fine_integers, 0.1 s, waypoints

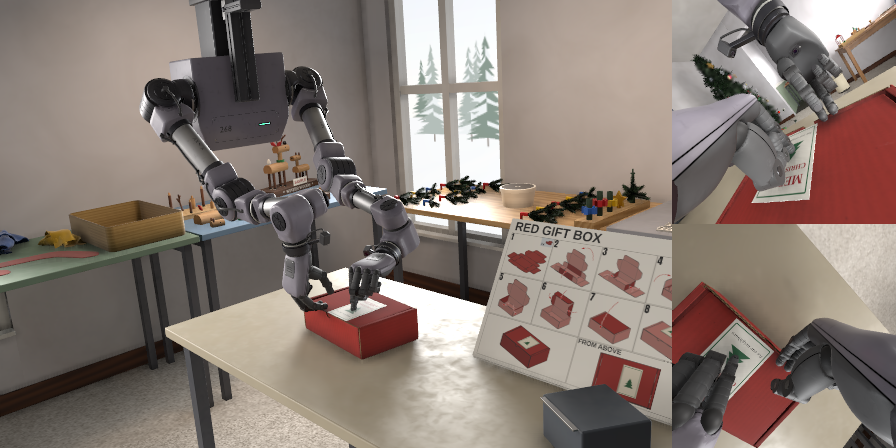R 563 -85 857, -14 73 -67, 2 -68 -74, 20, tips 15 29 124, 22 64 126, 5 64 125, -11 40 66, -27 38 59. L 628 -47 841, 16 -48 -86, -28 82 -50, 0, tips 20 -43 80, 20 -44 123, 5 -43 75, -11 -40 66, -27 -37 60. Base. Camera 1779 -820 1366, -82 53 -23, 56 83 -9
56263,-8513,85684,-23111,-942,1510,2000,1521,2907,12443,2197,6413,12574,500,6402,12526,-1132,4018,6584,-2711,3788,5917,62760,-4657,84143,-4845,29120,-7858,0,2050,-4340,8044,2016,-4429,12339,500,-4346,7462,-1131,-4026,6638,-2696,-3726,5970,0,0,0

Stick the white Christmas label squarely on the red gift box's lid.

56030,-8514,85269,-23031,-938,1414,2924,1526,2876,12425,2208,6461,12524,500,8075,12910,-1151,4016,6594,-2738,3782,5925,62607,-4775,84920,-4746,29176,-7801,0,2059,-4408,8010,2080,-4577,12392,500,-4302,7473,-1113,-4025,6682,-2687,-3730,6002,5,-9,1
